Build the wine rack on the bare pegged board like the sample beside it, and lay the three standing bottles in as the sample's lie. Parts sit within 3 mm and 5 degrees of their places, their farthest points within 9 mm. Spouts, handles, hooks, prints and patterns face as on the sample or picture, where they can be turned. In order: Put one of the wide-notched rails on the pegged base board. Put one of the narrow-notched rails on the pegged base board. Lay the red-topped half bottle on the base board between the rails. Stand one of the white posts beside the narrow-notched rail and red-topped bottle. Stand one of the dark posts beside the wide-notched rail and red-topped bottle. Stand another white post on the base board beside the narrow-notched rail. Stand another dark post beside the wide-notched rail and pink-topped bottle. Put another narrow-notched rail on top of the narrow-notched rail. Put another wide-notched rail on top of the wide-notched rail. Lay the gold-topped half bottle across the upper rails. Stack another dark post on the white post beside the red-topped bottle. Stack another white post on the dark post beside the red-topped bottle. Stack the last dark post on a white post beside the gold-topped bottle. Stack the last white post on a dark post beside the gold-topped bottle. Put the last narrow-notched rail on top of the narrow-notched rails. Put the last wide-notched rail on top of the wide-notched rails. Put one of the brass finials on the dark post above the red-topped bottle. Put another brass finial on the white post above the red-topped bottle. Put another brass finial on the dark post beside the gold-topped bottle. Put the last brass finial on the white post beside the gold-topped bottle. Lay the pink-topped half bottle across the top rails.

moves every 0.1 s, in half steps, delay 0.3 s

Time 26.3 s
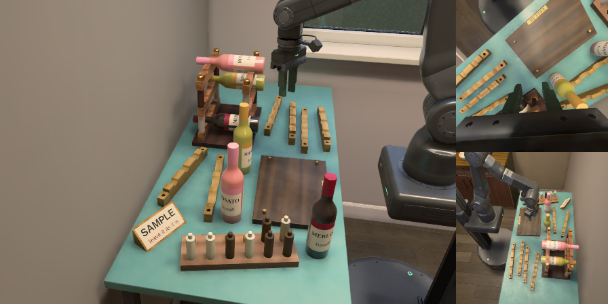C534 R542628515503600493432497426036e609516484

R419536439495534498500
R416534445495534498500
R412534452495534498500
R412534456495534498500
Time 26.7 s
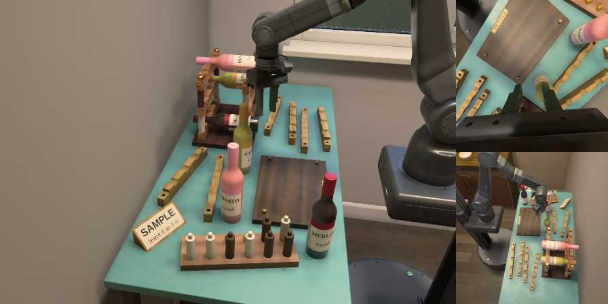C534 R526636500503599489416497446036e596521481

R415540462497534499500
R421550465497536499500
R432566471495536498500
R447578479495536498500
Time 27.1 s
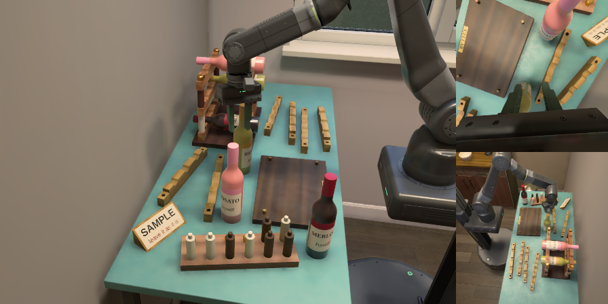C534 R507643489503599486405498469036e580530478

R470588488496536500500
R486592494496532500500
R495576498497522499500
R500554500500512500500
